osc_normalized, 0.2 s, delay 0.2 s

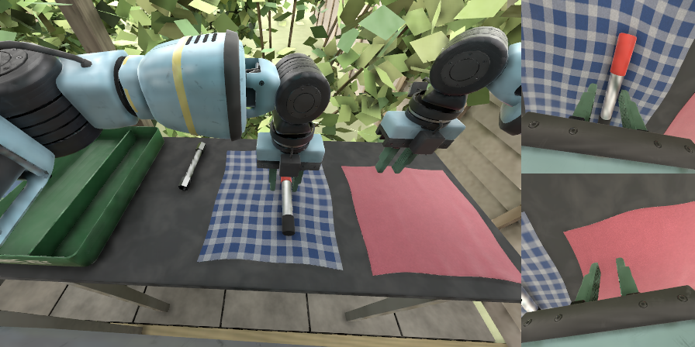R 519 -263 917, 1 0 -100, 0 -100 0, 26. L 476 -34 894, 0 0 -100, -1 -100 0, 36. Base. Head 3 49. Camera 219 3 1220, 66 3 -75, 5 -100 0

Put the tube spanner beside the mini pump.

[0.000, 0.000, 0.000, 0.000, 0.000, 0.000, 0.53, 0.087, 0.250, 0.042, -0.002, 0.012, -0.019, 0.35, 0.000, 0.000, 0.000, 0.000, 0.000]
